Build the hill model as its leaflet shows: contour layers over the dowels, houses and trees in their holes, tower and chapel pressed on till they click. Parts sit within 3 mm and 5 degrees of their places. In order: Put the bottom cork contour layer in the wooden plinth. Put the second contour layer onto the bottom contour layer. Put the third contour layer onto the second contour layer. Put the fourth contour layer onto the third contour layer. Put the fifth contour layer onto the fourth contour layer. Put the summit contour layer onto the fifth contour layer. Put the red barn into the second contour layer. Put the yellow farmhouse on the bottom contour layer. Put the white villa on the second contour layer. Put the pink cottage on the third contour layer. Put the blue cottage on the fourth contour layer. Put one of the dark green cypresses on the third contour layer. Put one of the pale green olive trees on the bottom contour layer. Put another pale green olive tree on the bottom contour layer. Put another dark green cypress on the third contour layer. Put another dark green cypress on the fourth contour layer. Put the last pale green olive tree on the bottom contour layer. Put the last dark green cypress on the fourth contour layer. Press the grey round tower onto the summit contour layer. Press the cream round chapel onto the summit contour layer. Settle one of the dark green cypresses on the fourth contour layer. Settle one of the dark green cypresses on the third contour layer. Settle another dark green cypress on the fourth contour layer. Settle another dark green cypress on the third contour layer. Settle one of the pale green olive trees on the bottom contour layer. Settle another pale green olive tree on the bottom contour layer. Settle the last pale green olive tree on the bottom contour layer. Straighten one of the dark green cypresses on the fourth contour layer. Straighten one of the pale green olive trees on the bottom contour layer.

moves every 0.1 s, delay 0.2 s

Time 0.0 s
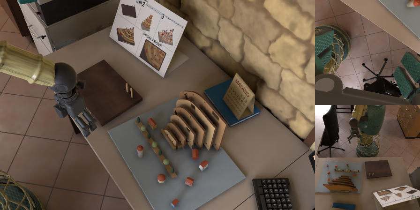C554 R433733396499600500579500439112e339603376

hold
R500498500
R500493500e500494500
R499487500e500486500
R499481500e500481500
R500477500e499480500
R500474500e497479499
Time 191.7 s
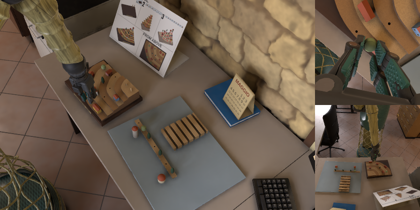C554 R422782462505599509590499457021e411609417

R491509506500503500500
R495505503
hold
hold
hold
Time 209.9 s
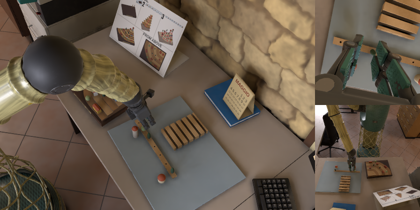C554 R491779425522597514553500415027e452622357

R504504497
hold
hold
hold
R500502500500500500496
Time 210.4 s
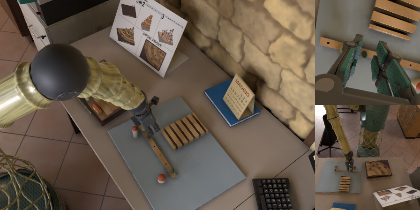C554 R494782423522597514553500415027e453624357

R500505500
R500508500
R500510500
R500512500
R500513500e502507511
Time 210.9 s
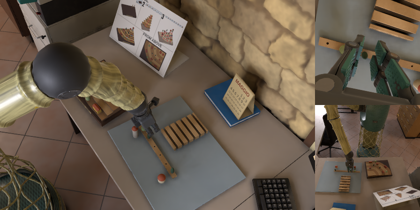C554 R494784423522597514553500415023e454626359

R499513500e502508511
R499513500e502507511
R500510500e502507509
R500507500e501504506
Re500502504
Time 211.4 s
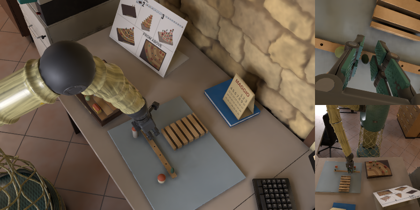C554 R494792423522597514553500415023e455630365

Re500501501
hold
R499500500499500500477
hold
hold
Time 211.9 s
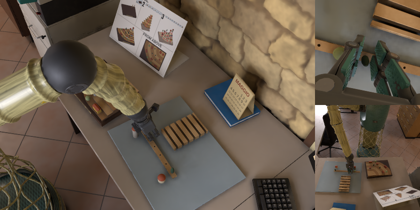C554 R494793423522597513553500415022e455630366

hold
R500499500
R500496500
R500492500
R500488500e498493492
R499488500e498493491
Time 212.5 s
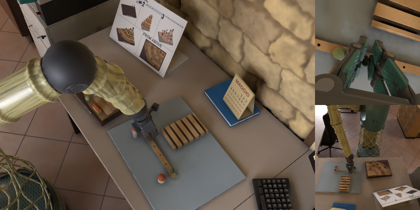C554 R494792423522597513553499415013e454629365

R499492501e499496493
Re500499497
hold
hold
R497493504
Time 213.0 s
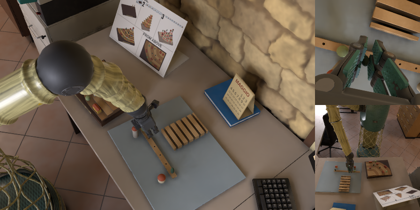C554 R494788423522597513553499415013e454627362

R493485510500499500500
R487477516500498500500e492486497
R484471520500497500500e491483496
R481470526500497500500e490483499
R477474530500497501500e490486504
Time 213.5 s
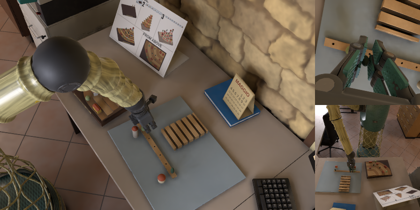C554 R490780428522597514555499416013e450621361

R475482533500496501500e491490513
R473489537500495501500e492494520
R471496539501495501500e492498526
R470499539501495500500e492500529
R470499540500495500500e492501530
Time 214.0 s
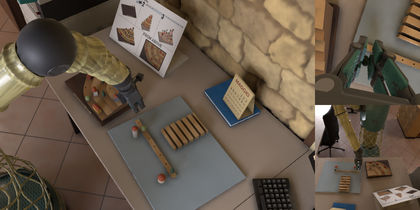C554 R474770448519597515562500421013e445616371

R470500540500495501500e492503530
R470502540501495501500e492505529
R472503538501496501500e492505528
R474505534501496500500e493507527
R477509530500496500500e493509526
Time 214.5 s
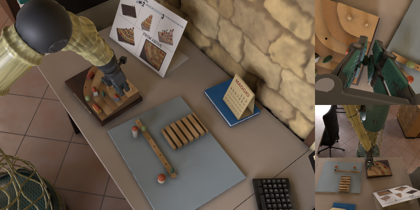C554 R457770469517597517569501427013e440618388

R481513525500497501500e494511525
R485514520501497501500e495511522
R489512514501498500500e497508516
R492508510
R496504505500499500500
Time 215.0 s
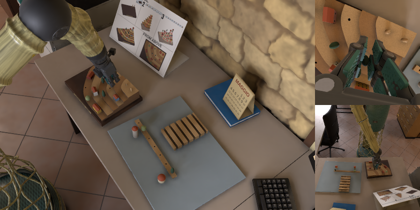C554 R448776481515597518573502431013e437623400

hold
hold
R500499500
hold
R500502500
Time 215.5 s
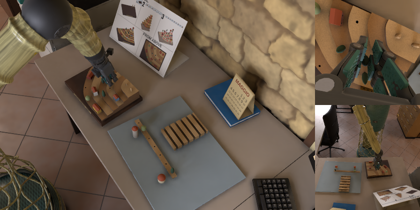C554 R447778483515597519573502432013e437624402

R500505500
R500506500501500500500
R499506500
R499505500
R500505500
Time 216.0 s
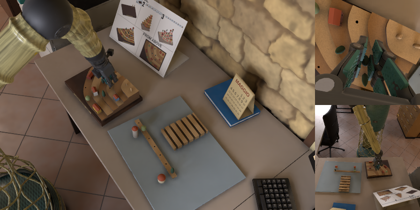C554 R447780483515597519573502432013e436625403

R500505500
R500505500
R500503500500500500510
R500502500500500500509
R500501500
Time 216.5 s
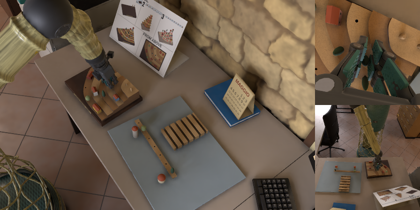C554 R446783483515597519573502432013e436627405

hold
hold
hold
hold
hold
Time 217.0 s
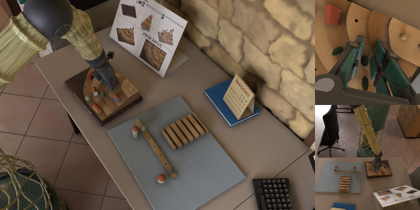C554 R447783483515597519573502432022e436627405

hold
hold
R499496500
R499491500
R500486500
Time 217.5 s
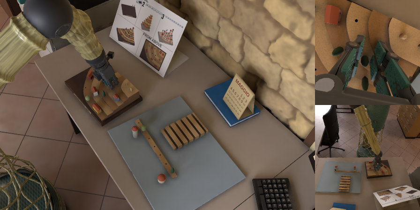C554 R446783483515597519573502432022e436626405

R500483499e502492488
R501480499e503491485
R502479498500500500514e503490484
R507482491e504491482
R513488483e507493478
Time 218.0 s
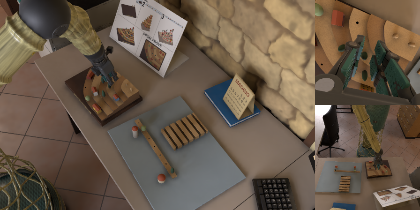C554 R447773483515597519573502432023e436621398

R520493475e510495473
R526496467500500499500e512497469
R528498463e514499466
R529500462e514500466
R530500461499500500500e513501465
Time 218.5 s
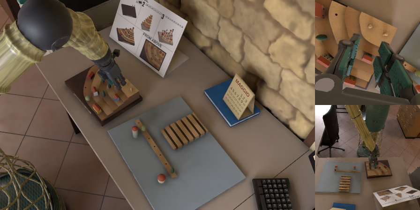C554 R459769468516597520573501432036e442618383

R531500461e512502464
R530500462e511503464
R528502464500501499500e510505466
R525507468e509507472
R521512472499500499500e509509481
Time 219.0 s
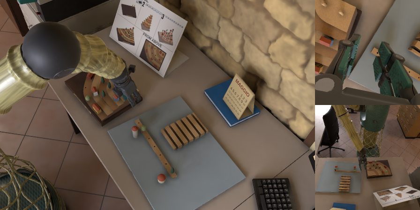C554 R477770445517597519573501432036e449620362

R517518479e509512491
R513523484e508513500
R510526487e507514505
R508523490e506512506
R506518492e505510505
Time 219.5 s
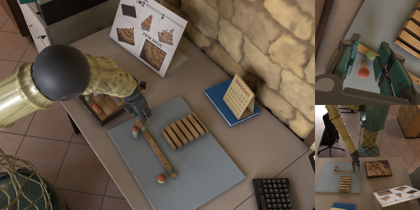C554 R485781435517597518573500432036e454627357

R504512494500500499500e503507504
R502506497e501503503
hold
hold
R499500500
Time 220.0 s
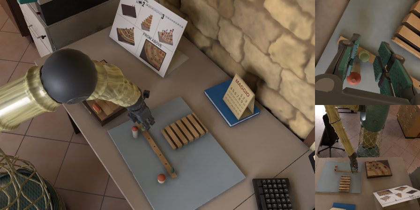C554 R487786433518597519573500432036e456630359

R499500500500500500496
R499502500
R500506500
R500510500
R500513500
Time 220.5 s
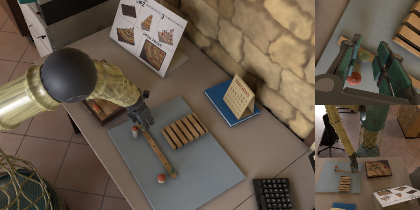C554 R487788433518597519573500432032e456631360

R499512500
R499508500
R500504500
hold
hold
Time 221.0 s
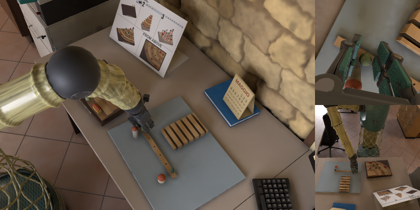C554 R487793433518597519573500432032e457633364

R500500500500500500468
hold
hold
hold
R499499500
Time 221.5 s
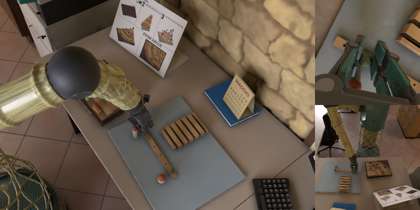C554 R487793433518597519573500432021e457634364

R499495500
R500492501
R500489500
R500488500e498494491
R499491501e499496493
Re500499497
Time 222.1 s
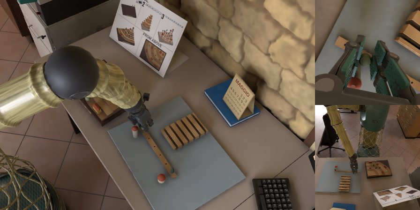C554 R487789433518597519573500432021e456631361

R500500500
hold
R499499501
R495493504500501500500
R490486508500502500500
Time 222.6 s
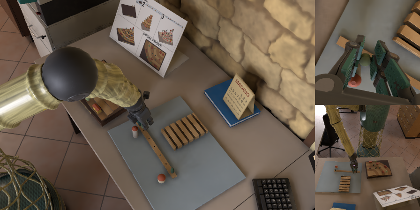C554 R487788433518597519573500432021e456631361

R484478512499503500500e489482507
R480471517499505500500e485477509
R475470520500506500500e482475512
R473471522500506500500e481475515
R469478525500506501500e480478523
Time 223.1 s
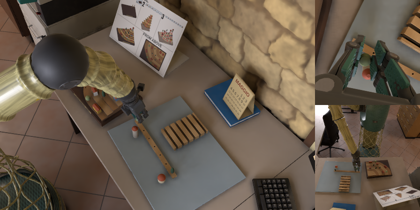C554 R479777439519597517569499427021e449620366

R466485528500507501500e479483531
R464493529499508500500e477487538
R463497531499508500500e476490542
R462499531500508501500e475493543
R461500531501508501500e475494540
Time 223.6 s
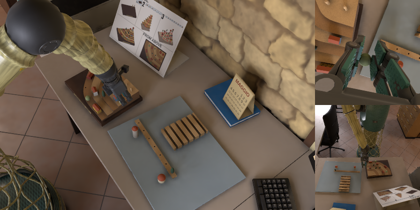C554 R461768453521597514558499419021e435610384

R461500531500508500500e475497538
R462500531500508500500e475498536
R463501530500508501500e476500534
R464503529500507501500e477502532
R468507526500507500500e479506531
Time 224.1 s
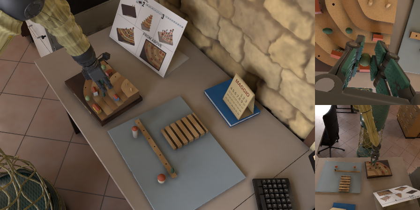C554 R437768472522597510543499410021e421608405

R472512523500506500500e482509530
R477517519500504500500e484512529
R481522515500504500500e487515527
R484522512501504500500e496518520
R486520511501503500500e505520513
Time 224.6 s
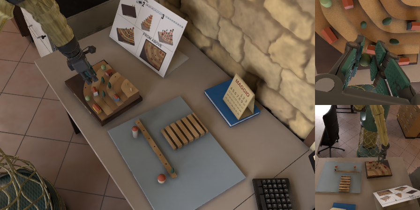C554 R423775482523597507534498406021e411614422

R490516508500502501500e508518508
R493512506e507513505
R496505503e504507502
Re501502501
Re500500500
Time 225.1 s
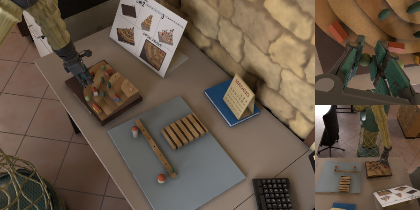C554 R417784487523597506530499405021e413622426

R500500500e500500500
Re500501500
R500500500500501499500e500500500
R500500500500500500500
R500502500
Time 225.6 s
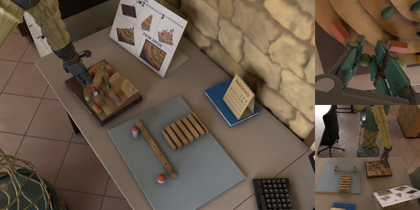C554 R417784487523597506529499404021e413622426

R500505499500500500500e503504501
R500506499e506506500
R500505500e508508498
R500505500e508508498
R500505500e505506500
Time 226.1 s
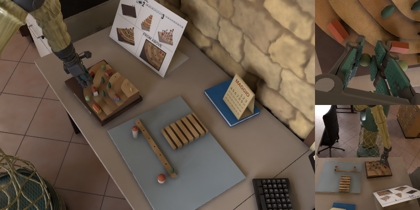C554 R417786487523597506529499404021e417625426

R500505500
R500505500
R500503500500500500510
R500502500
hold
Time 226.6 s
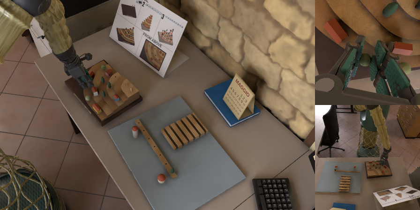C554 R417789487523597506530499404023e418628426

hold
hold
hold
hold
hold
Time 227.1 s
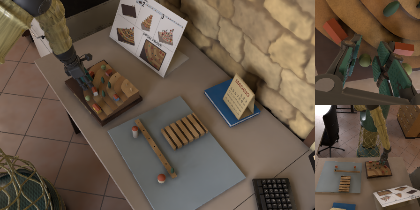C554 R417789487523597506529499404031e418628427

R500495500
R500490500
R500485499
R502481498500501500495e503487487
R507477493e506484481
